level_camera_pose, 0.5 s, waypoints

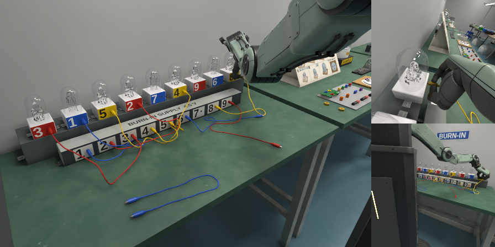R 259 454 1194, -18 92 34, 88 0 47, 0, tips 21 42 129, 25 65 131, 8 54 75, -14 52 67. Base. Camera 554, 0 51 86, 100 0 0
R565614548482592534588500547000t500500500i500500500m500500500r500500500 B500500500

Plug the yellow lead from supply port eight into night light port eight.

R563613551484593533589500545000t505524486i505478485
